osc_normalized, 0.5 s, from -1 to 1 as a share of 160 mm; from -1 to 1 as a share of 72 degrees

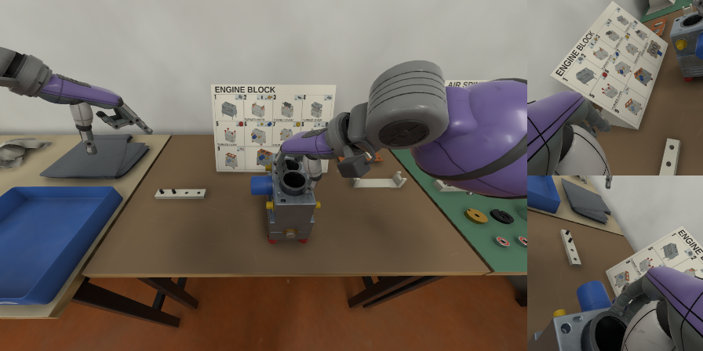R 443 -67 991, 5 0 -100, 71 70 4, 46, tips 15 15 124, 25 78 126, 6 76 125, -10 43 55. L 526 323 1042, -1 0 -100, -71 70 0, 71, tips 15 12 123, 15 -104 124, 6 -44 74, -10 -40 66. Base. Head 0 45. Camera 182 0 1266, 71 0 -71, 0 -100 0

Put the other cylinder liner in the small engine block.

[0.000, 0.000, 0.016, 0.000, 0.000, 0.000, -0.08, -0.011, -0.179, 0.032, 0.010, 0.097, 0.011, 0.003, 0.110, 0.027, 0.000, 0.000, 0.000, 0.076, -0.089, -0.435, 0.000, 0.000, -0.006, 0.16, 0.001, -0.138, 0.004, 0.001, 0.102, 0.005, 0.000, 0.000, 0.000, 0.000, 0.000, 0.000, 0.000, 0.000, 0.000, 0.000, 0.000]
